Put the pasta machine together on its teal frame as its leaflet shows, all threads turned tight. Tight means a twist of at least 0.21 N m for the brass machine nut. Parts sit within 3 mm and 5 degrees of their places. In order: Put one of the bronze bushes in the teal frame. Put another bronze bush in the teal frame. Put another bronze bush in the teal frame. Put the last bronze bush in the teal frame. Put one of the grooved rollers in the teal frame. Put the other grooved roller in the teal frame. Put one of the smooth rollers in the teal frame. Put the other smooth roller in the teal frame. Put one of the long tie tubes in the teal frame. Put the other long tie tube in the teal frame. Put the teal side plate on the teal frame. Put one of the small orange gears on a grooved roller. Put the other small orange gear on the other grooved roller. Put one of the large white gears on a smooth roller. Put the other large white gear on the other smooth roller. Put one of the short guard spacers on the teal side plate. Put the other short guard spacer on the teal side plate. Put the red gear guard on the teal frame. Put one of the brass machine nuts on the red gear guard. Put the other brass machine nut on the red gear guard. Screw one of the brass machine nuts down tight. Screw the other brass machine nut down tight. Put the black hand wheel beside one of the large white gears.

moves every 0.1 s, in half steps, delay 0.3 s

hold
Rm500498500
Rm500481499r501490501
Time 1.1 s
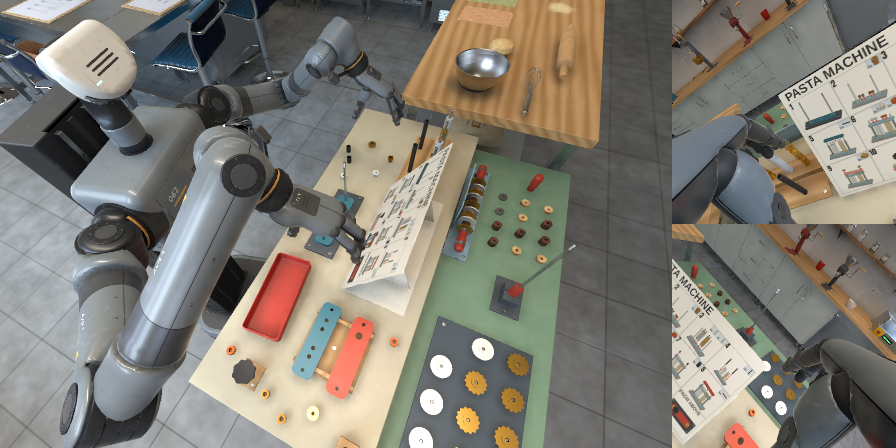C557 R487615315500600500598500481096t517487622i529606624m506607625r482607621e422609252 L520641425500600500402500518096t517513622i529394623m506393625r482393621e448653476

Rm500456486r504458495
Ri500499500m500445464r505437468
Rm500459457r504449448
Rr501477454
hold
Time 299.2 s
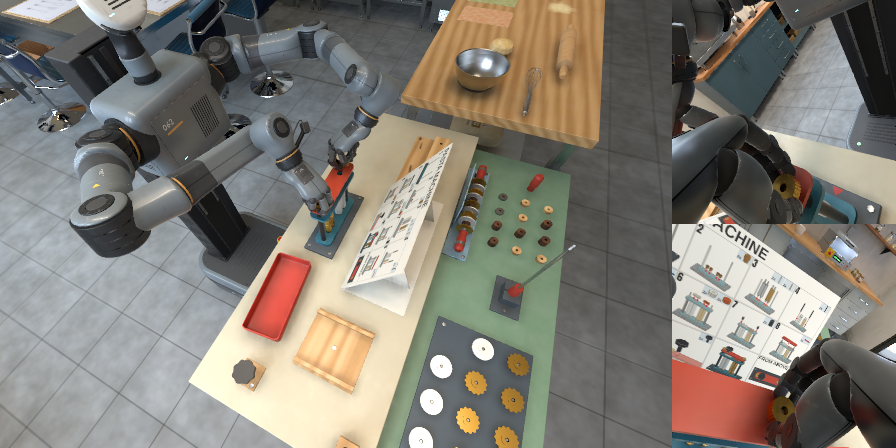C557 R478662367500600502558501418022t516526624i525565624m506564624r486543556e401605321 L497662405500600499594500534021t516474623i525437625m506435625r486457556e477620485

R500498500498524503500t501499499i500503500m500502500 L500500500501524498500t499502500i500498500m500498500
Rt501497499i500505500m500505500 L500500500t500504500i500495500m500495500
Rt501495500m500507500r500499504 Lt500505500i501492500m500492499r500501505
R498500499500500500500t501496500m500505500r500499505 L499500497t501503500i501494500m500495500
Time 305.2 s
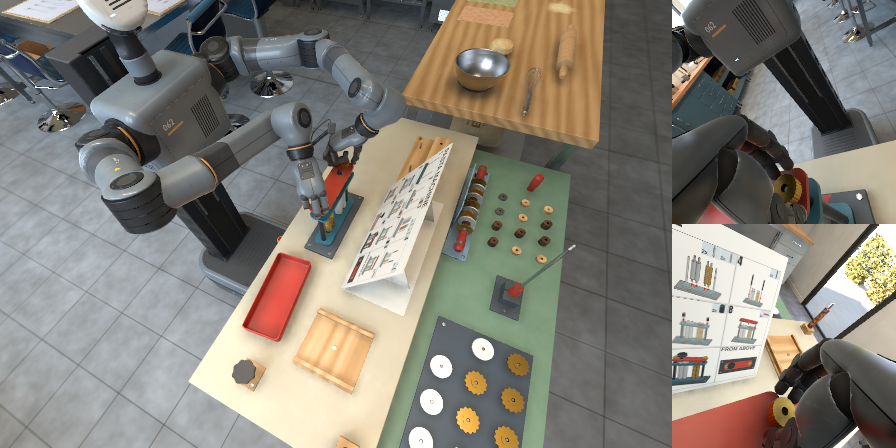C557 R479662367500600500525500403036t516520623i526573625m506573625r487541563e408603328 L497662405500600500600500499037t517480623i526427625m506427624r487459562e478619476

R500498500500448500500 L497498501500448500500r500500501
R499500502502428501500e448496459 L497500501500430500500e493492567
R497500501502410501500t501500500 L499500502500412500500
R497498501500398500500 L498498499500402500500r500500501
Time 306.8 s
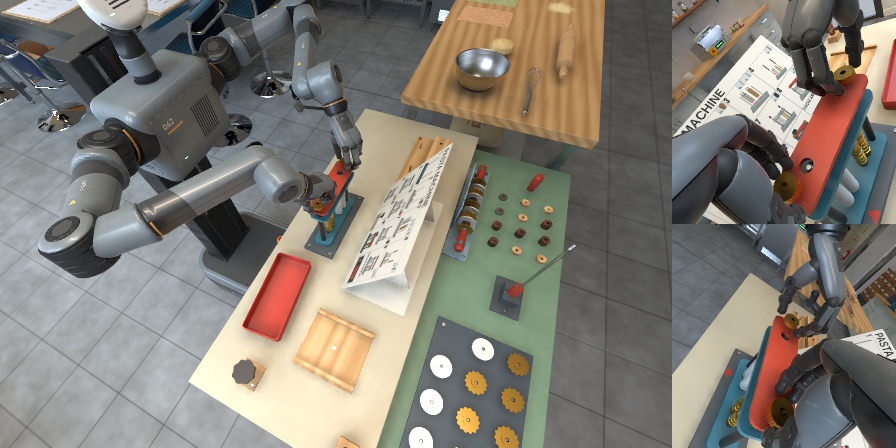C557 R478662367500600499549501587036t517521624i526573625m506573625r487540566e387614311 L497662405499600500433499575036t516480623i526427625m506427624r487460567e466609513

R500500500499396502500i499494500 L502500501501400498500m500504500
R499500502499406502500t500505500i499494500m500494500 L502500501501410498500t500496500i500504500m500504500e526498416
R499498502499418502500t500504500i500498500m500494500 L500498500504420498500t500501500i500503500m500504500
R498498499499440502500t500499500m500494500e545494544 L500498500504442498500i500503500m500504500
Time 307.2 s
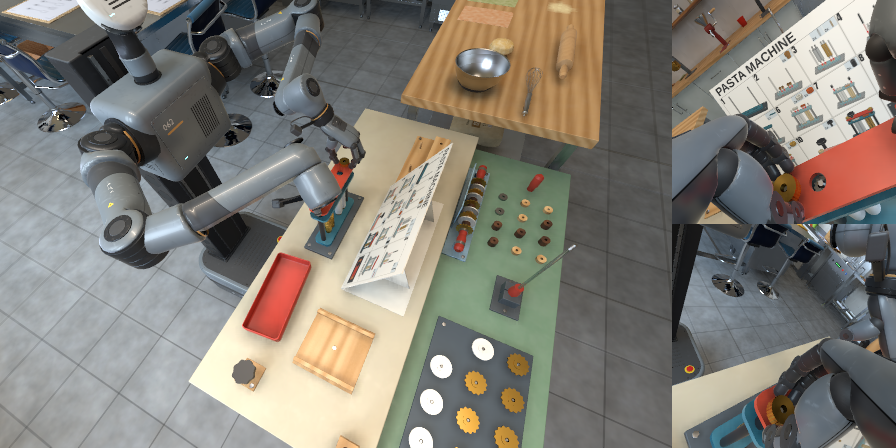C557 R478662366501600501473500596027t517525624i525568625m506569625r487540566e404620321 L497662404499600499400499508028t516476623i525433624m506430624r487460567e473609499

R498500499499462502500t500500499i500497499m500499499e526484529 L500498500503464499500i500504500m500504500e505490463
R498500499499494502500t500506498i499493498m500498498e505478508 L500500500502494501500i500499500m500504500e497474491
R498500499499524502500t500511498i499492498m500496498r500500497e487484487 L497500501502522501500t501497500i500499500m500501500e493480515
R497498498497550501500t501514497i499490498m500493498 L496498500500548500500t501493499i500501499m500501499r500499498
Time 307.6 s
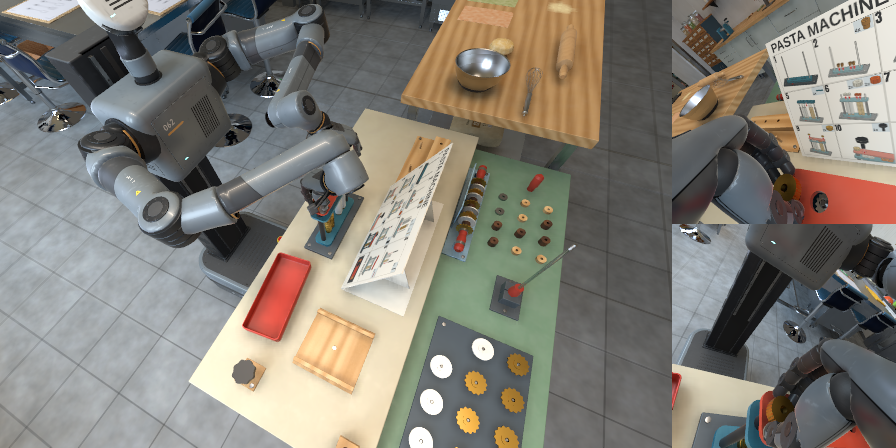C557 R478662366500600501432499574024t517525624i525567625m506564625r487540566e414619330 L498661404500600499407500463025t516477623i525436624m506434624r487460567e475608487

R498498499498572499500r500500497 L497500498500570500500t501493499r500500497
R500498500500590500500r500500497 L497500501500586500500m500502499r500500497
R500500500500602500500r500500497 L497500501500598500500t500494499i500503500m500503499r500500497
R500500500500606500500r500500497 L499500502500604500500t499493499r500500497
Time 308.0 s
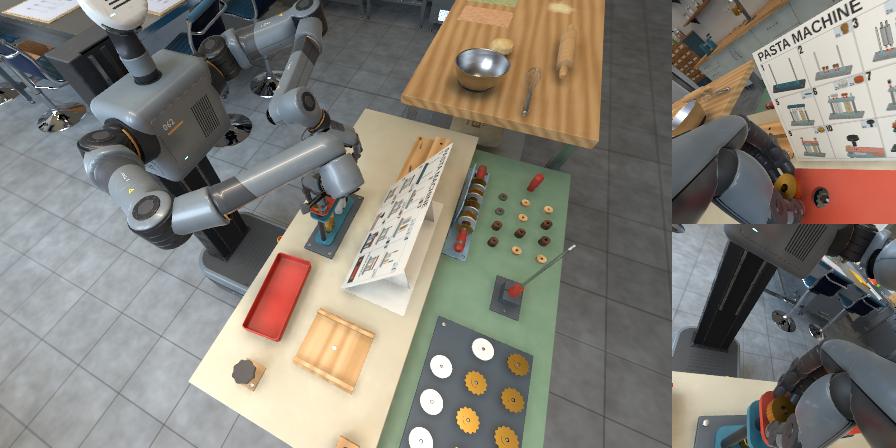C557 R478662366500600500460500592021t516527623i525565625m506564625r487540563e407617324 L497662404500600500400500495023t517474623i525436624m506435624r487459565e473606494

R500500500501606498500 L499500502497602501500t499492498i500504499m500504499r500500497
R500500500501602498500t503513497r500501497e421462468 L499500502497596501500t499491498i500505499r500500497
R500500500501598498500 L501500503497592501500t500490497i500506498m500506498r500500497
R500500500500592500500 L501500503497588501500
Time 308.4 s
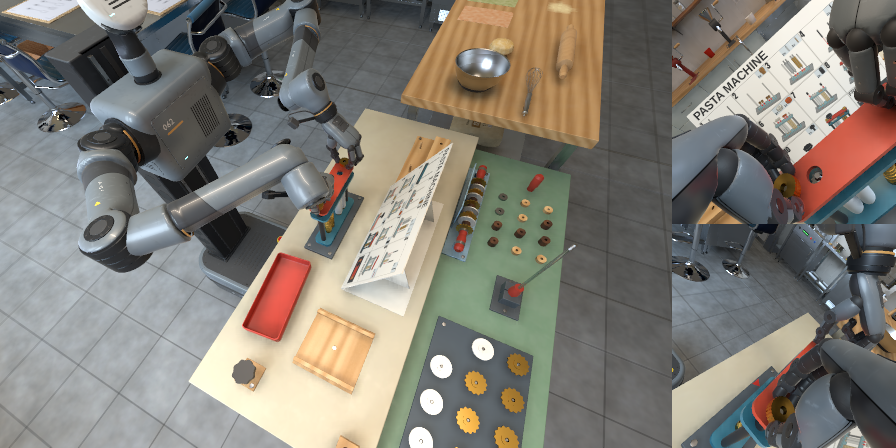C557 R478662367499600499536501593021t516527623i525565625m506563625r487540560e390614313 L497662404500600501424499565022t517473623i525436624m506435624r487460562e467607511

R499500502501586498500t503513497i499491497m500495498r500501499 L502500501500584500500r500499498
R501500503501586498500 L502500501500582500500
R501500503501586498500e504486505 L502498501500584500500
R501500503498590499500r500501499 L502498501499588502500m500505498r500499499
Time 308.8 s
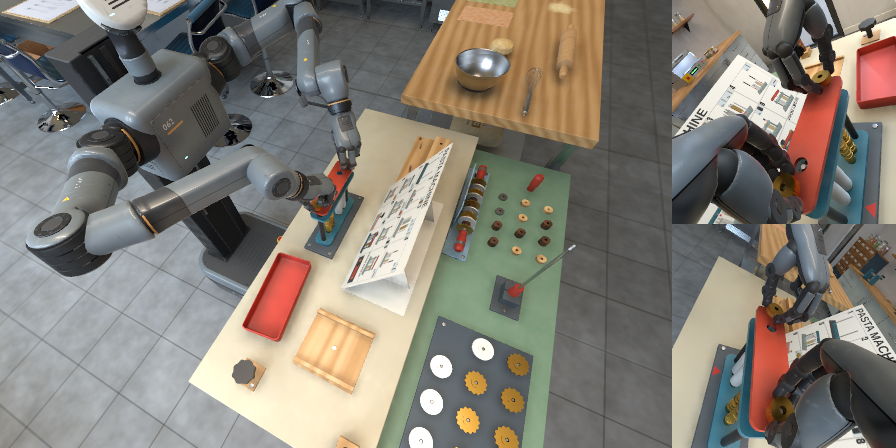C557 R478662367499600500588501548021t517527623i525565625m506563624r487541558e380607310 L497662405500600500481500598021t517473623i525436624m506435624r487459558e466607513

R501500503498596499500 L502500501499594502500
R503500502498602499500e561490528 L502498501500598500500
R503500502498606499500 L500498500502602501500
R503498502498606499500t502512497i499493498m500496498 L500498500502602501500t499492498i500504499m500504498r500499499e527518403
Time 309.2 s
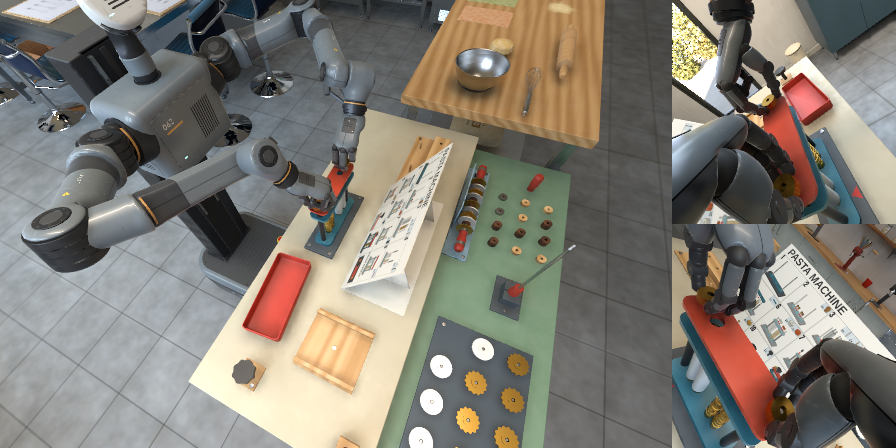C557 R478662367499600500598501482021t517527623i525565625m506563624r486543557e385605312 L497662405501600500545500589021t517473623i525436624m506435624r487458557e471613504

R504498500498598499500t501505499i500497499m500498499 L501498498502596501500t500496499i500502499m500502499r500499500
R502498501498586499500t501500500i500501500m500501500e564494549 L501498498502584501500t501500500i500499500m500499500r500501500
R502498501498566499500t501500500i500502500 L500498500500564500500t500501500i500499500m500499500r500501501
R502498501498544499500t501499500i500502500m500502500e530490531 L498498499500544500500t500502500i500498500m500498500
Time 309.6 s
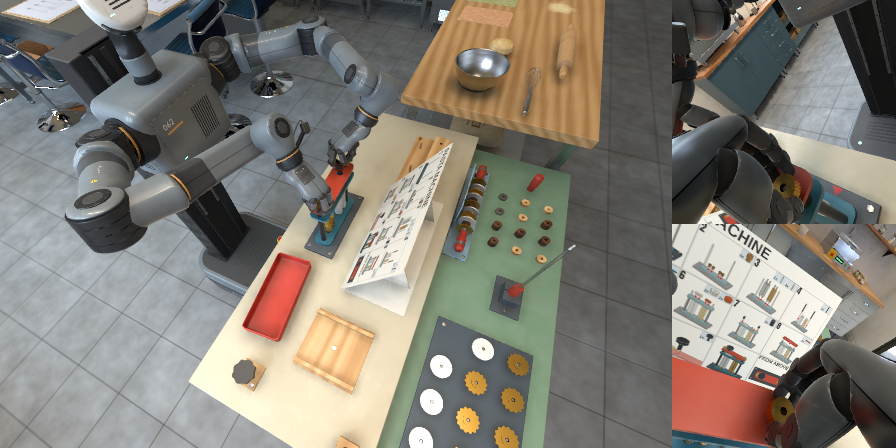C557 R478662366499600501558502419021t516526624i525564625m506563624r486543556e400604321 L497662405500600500594500535022t517473623i525436624m506435624r486457556e477618485

R502498501498524499500t501499500i500503500m500502500 L498498499502526501500t499502500i500498500m500498500
Rt501497500i501505500m500505500r500500501 Lt499504500i500495500m500495500
Rt501494500i501506500m500508500r500499505 Lt499505500i501494500m500495500r500501504
Rt501496500r500497506 Lt499504500r500502506
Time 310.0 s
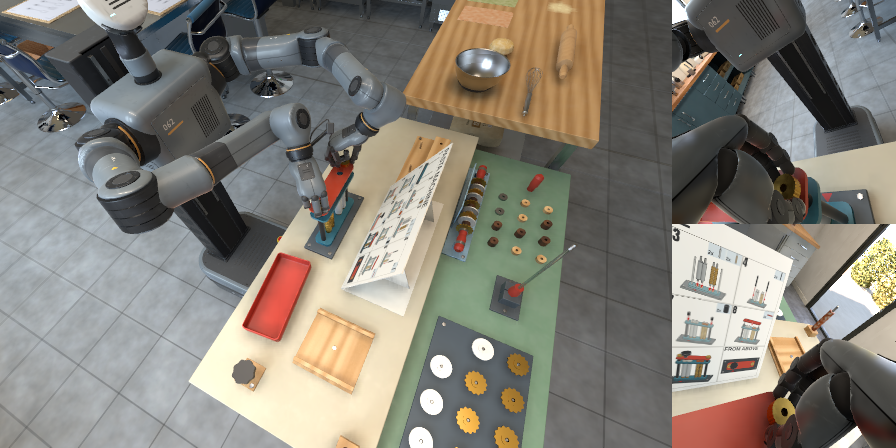C557 R479662367500600501526501403026t516523624i525567625m506566625r486543556e407602328 L497662405500600500600500500026t518476623i525434624m506433624r487458557e478618476

Rt500499500m500504500r500498507 Lt499501500m500498500r500502506
R499500502t500501500m500501500r500499505 Lr500500505
R499500502500490500500r500500504 L500502500500488500500i500499501
R499500502500474500500t500501500 L500502500500474500500r500500502
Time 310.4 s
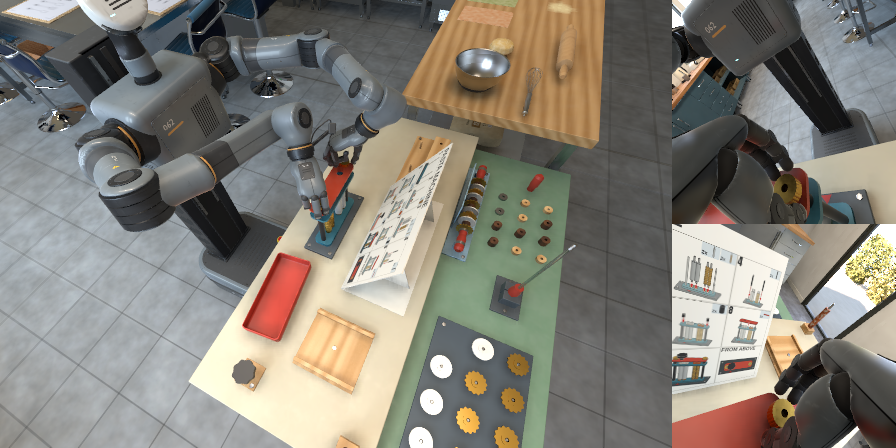C557 R479662366500600501525501403038t517519624i526573625m506573625r487540563e408602328 L497662405500600500600500499036t517480623i526428624m506428624r487460563e478618476

R497502501500452500500e468494472 L499500502500454500500e496492543
R497500501500434500500 L497498501500434500500r500500501
R498498503502416501500 L497498501498416499500
R498500503502402501500e424506448 L497500501498404499500e481486592
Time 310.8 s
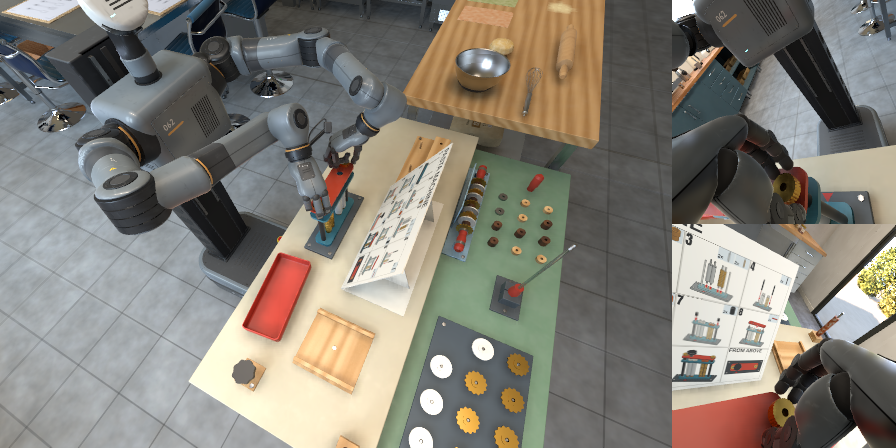C557 R479662367499600500544500410036t517520624i526573625m506573625r487540566e404601325 L497662405500600500598500519036t517480623i526427625m506427624r487460566e477618481

R497500501503396499500 L498500499500400500500
R496500500503394499500 L498500499499398502500
R498498499503400499500e438504474 L498500499497402501500e465468575
R498498499503404499500 L500498500498408499500
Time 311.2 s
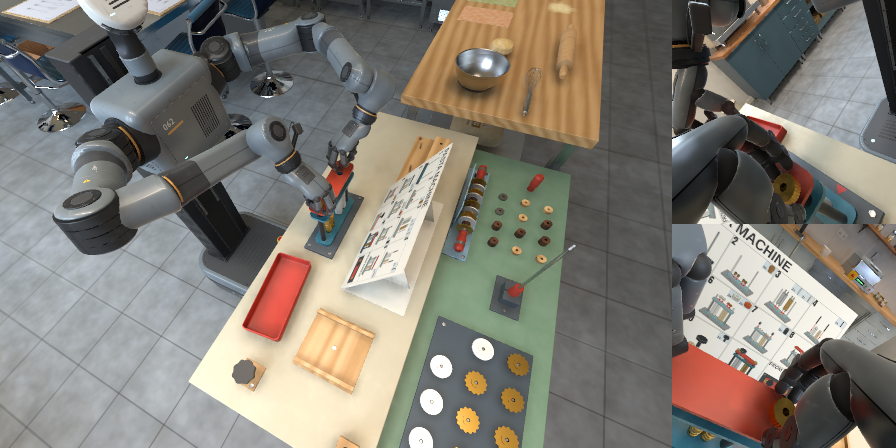C557 R478662367499600500592501461036t517520624i526573625m506573625r487540566e389603315 L497662405500600501563499577036t517479623i526427625m506427624r487460567e474615499

R500498500503410499500 L502498501498414499500
R501500498503416499500 L501500498498416499500
R501498498503418499500 L499500497498420499500
R500498500502414501500e532552499 L499500497498418499500
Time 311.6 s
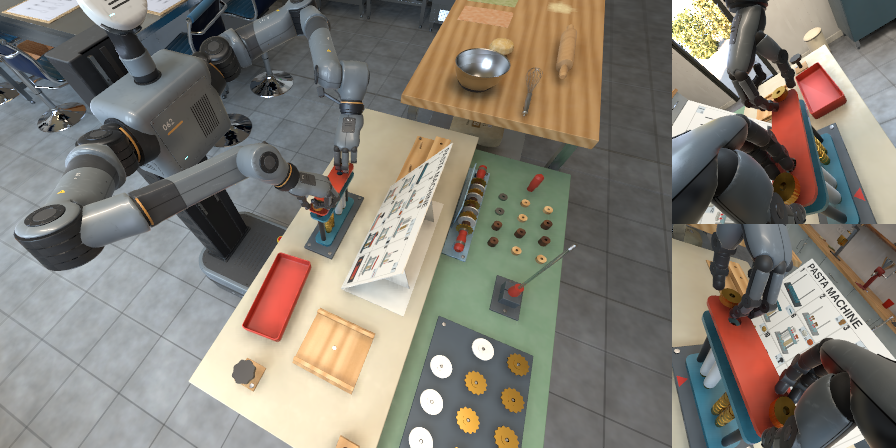C557 R478662367499600500594501533036t517520624i526573625m506573625r487540566e380603311 L497662405500600501498499600036t517479623i526427625m506427624r487460567e467608512

R500498500502410501500 L499502497500414500500
R498502499503404502500 L502500497500408500500
R501500498502400501500t500501500i500499500 L502500497501402498500i500502500e527500455
R500500500502396501500t500506500i500495500m500495500 L503500499501398498500t500496501i499506500m500504501
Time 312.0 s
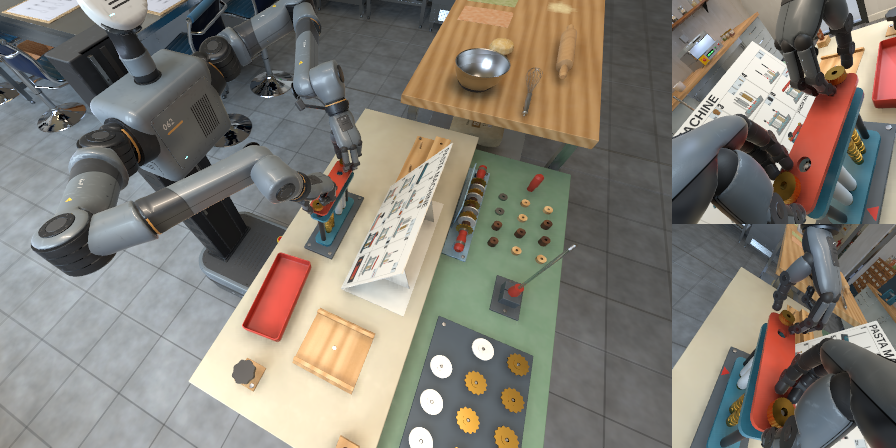C557 R478662367500600499555501583036t517520624i526573625m506573625r487540566e386612311 L497662405499600501439499579036t517479623i526427625m506427624r487460567e466607513

R498498499501394503500 L502500501501398498500
R498500499501400503500t500505500i500495500m500495500 L502500501501404498500t500496500i499506499m500505500e528496416
R500500500499412502500t500502500i500495500m500495500 L500498500503416499500t500494500i499507500m500506500
R499498502499432502500t500499500i500495500m500495500 L500498500503434499500t500499500m500506500
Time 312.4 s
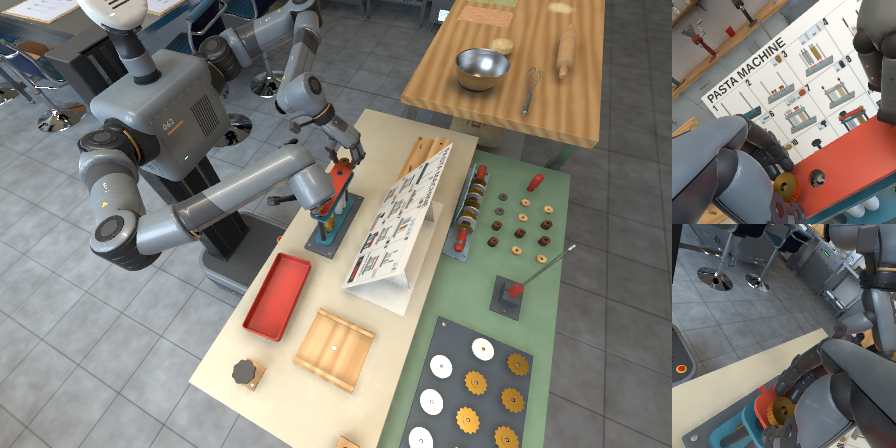C557 R478662366500600501480499598028t517524624i526569625m506570625r487540566e402619320 L497662404499600499401499515030t517477624i525432625m506430625r487460567e472608501

R499498502499452502500i500499500m500495500e534492536 L500498500503454499500i500502500m500505500e507490452
R500498500497480501500t500505499i500499499m500499499 L497500501503482499500t501496499i500502499m500501499e499478476
R498498499497512501500t500511498i500496499m500497498r500500498 L497500501503510499500t501489497i500504498m500503498r500500498
R497500501499542502500t501515496i499493498m500495497r500500497 L497498501500538500500t501485496i499506498m500505497r500500497e492490535
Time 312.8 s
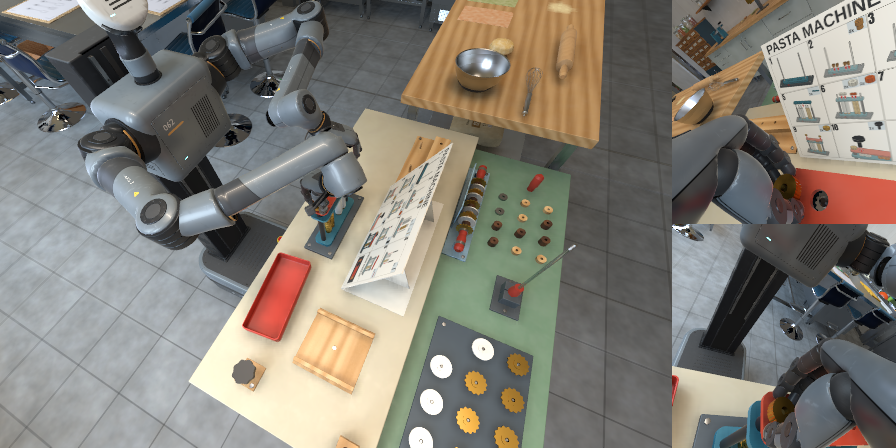C557 R478662366500600502433499575024t517524624i525565625m506565625r487540566e413619330 L498662404500600499406499465024t516476624i525437625m506435625r487460567e475607487

R497500501500564500500t501513497 L497498501500562500500t501485496i499507498m500506497
R499498502500582500500t502513497i499493498m500493498r500500497 L497498501500582500500m500506498r500500497
R498498503500598500500r500500497 L497498501500596500500r500500497
R499498502500606500500t503513497e416480443 L498498503500602500500t500487497
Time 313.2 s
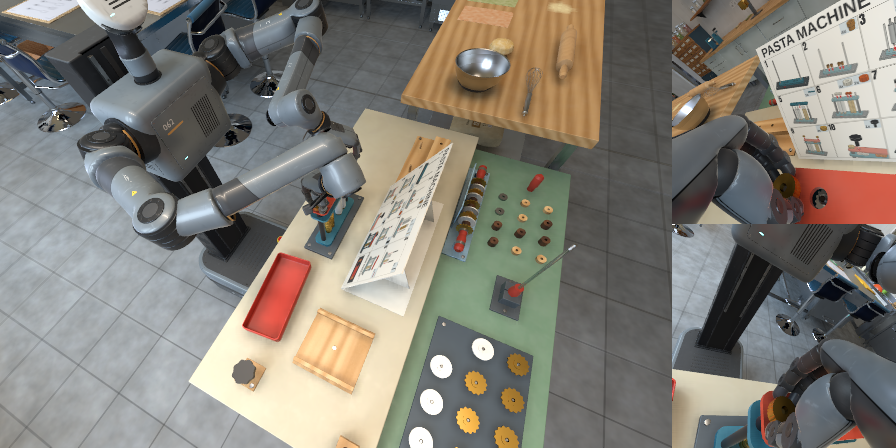C557 R478662366500600500455500589021t516527623i525565624m506566624r487540564e409619325 L497662404500600500401500489021t517473623i525437625m506435624r487460564e473604493

R499500502500608500500r500500497 L498498503497604501500r500500497
R499500502501602498500 L498498503497600501500
R499500502501596498500 L499498502498594499500
R499500502500592500500r500501498e451462487 L499498502498590499500t500488497i499508498m500507497r500499498
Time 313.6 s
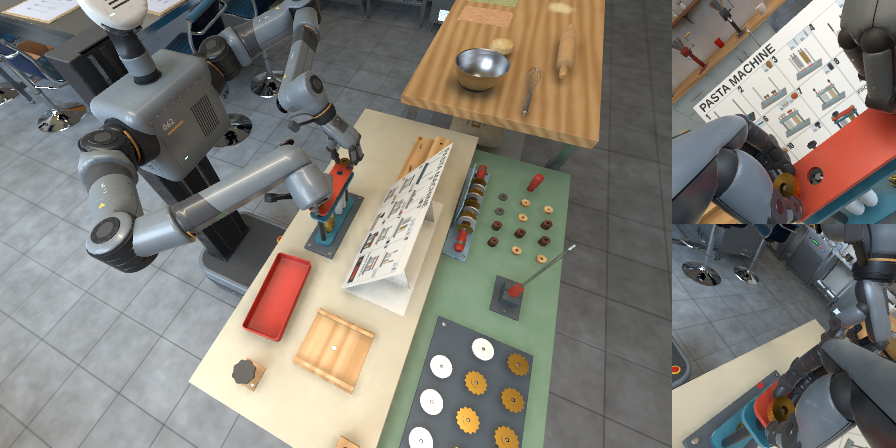C557 R478662366499600499530501595021t517527624i525565624m506565624r487540561e392615313 L497662404499600501419499559021t517473623i525436625m506435625r487460561e467606510

R501498503501590498500 L501498503500586500500
R501500503501588498500 L501498503500584500500
R501500503500590500500r500501499e501508498 L501498503499588502500r500499498e524538475
R501500503498598499500 L501498503499596502500
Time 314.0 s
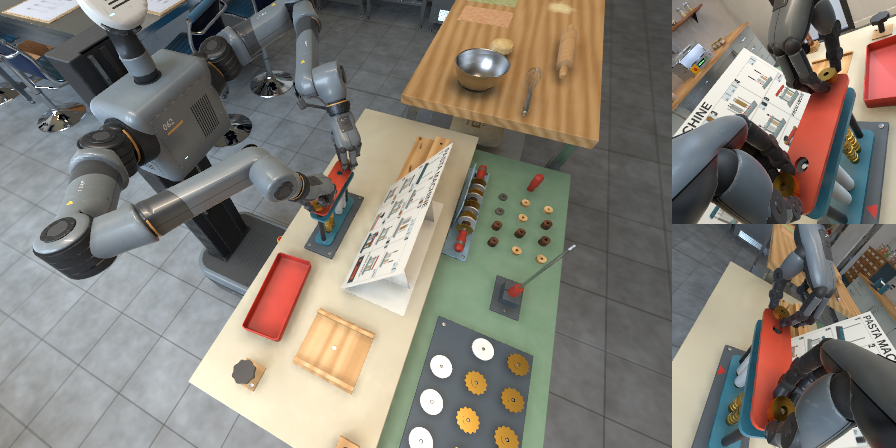C557 R478662367499600500584501554021t517527624i525565624m506565624r487541558e381608310 L497662405500600501475499597021t517473623i525436625m506435625r487459558e465606513

R502500504498604499500 L501498503499600502500
R501500503499604497500 L501498503500602500500
R502500501498606499500 L502498501500604500500
R502500501498606499500t502512497i499494499m500494498r500501499e583486549 L500498500499604502500t501489497m500506498r500499500e526518405
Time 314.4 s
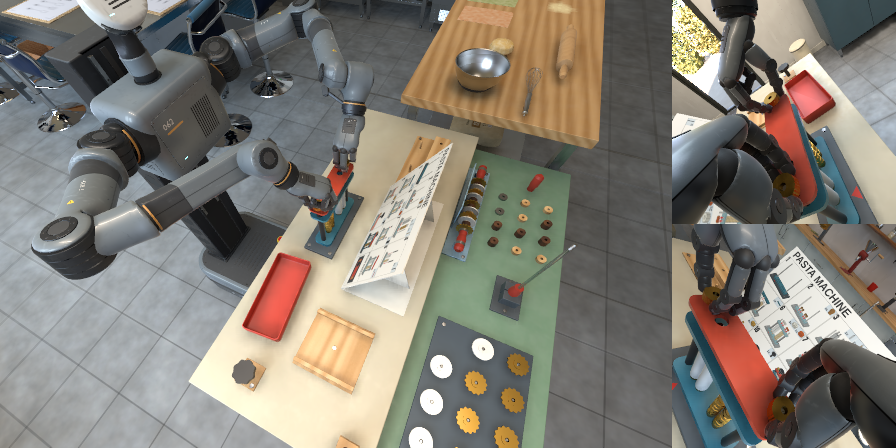C557 R478662367499600501599502484021t517527624i525565624m506565624r487542557e385610311 L497662405500600501543499590021t517473623i525436625m506435624r486458556e471614505

R502500501498598499500t501505499i500497499m500498499 L500498500499596502500t500495499i500503499m500503499
R502498501497586501500t501500500i500501500m500501500r500499500e566484552 L500498500500584500500t500499500i500499500m500499500r500501500
R502498501497568501500t501499500i500502500r500499501e549470549 L500498500501564498500t500501500i500498500r500501500
R499500502497548501500t501499500i500502500m500502500e529468536 L500498500501544498500t500501500i500498500m500498500
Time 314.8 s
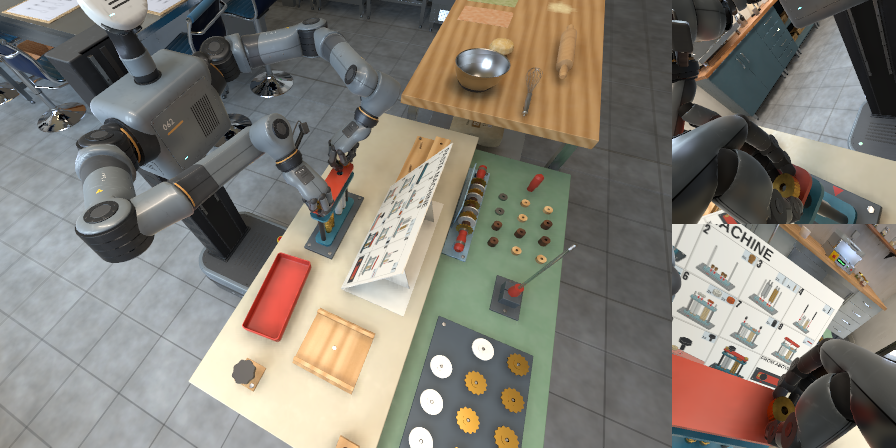C557 R478662367500600501560501420022t516526624i525564625m506565624r486543556e401609320 L497662405500600499593501536021t516473623i525437625m506435625r486457556e477619486

R499498502498526499500t500499500i500503500m500502500 L498500499501526498500t500502500i500498500m500497500
Rt500497500i500504500m500504500 L498500499t500503500i500496500m500496500
R500500500500502500500t500495500i501506500m500506500r500499504 L498500499500502500500t500506500i501492500m500494500r500501505
Rt500496500m500504500r500499505 Li501494500m500496500r500502507
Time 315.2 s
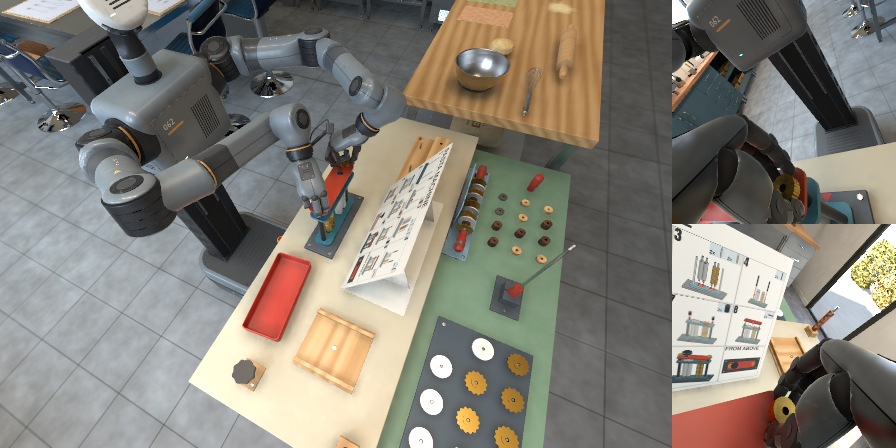C557 R479662367500600500526500403026t517525624i525567625m506568625r487542557e408604327 L497662406500600500600500500026t517476624i525434625m506433625r487458556e478619477

Rr500499505 Lt500502500r500501508
Rr500499505
R498500499500490500500r500500504e492492495 L500498500500490500500t500499500r500500503
R499500497500476500500r500500503 L500498500500476500500r500500502
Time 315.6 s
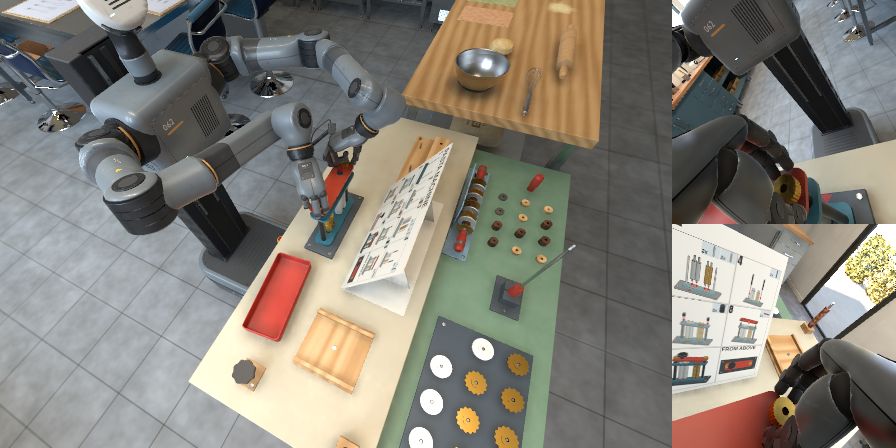C557 R479662367500600500525500403036t517520624i526573625m506573625r487541562e408604328 L497662405500600500600500499037t517481624i526427625m506427625r487460563e478619476

R500498500500454500500r500500502 L500500500500456500500
R499500502502434501500 L500500500500436500500e496492554
R497500501502416501500e437498454 L500498500500420500500
R497498501500404500500 L498498499500406500500
